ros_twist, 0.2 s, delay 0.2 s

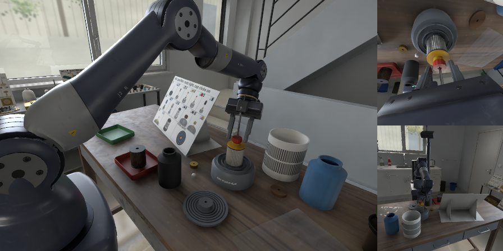R 582 -55 161, -44 -18 -88, 38 -92 0, 44. Base. Camera 104 -372 438, 59 70 -40, 77 -64 3

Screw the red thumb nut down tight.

twist: {linear: {x: 0.002, y: -0.003, z: 0.000}, angular: {x: 0.00, y: 0.01, z: 2.23}}
gripper: {position: 0.044}
cmd_vel: {linear: {x: 0.000, y: 0.000}, angular: {z: 0.00}}
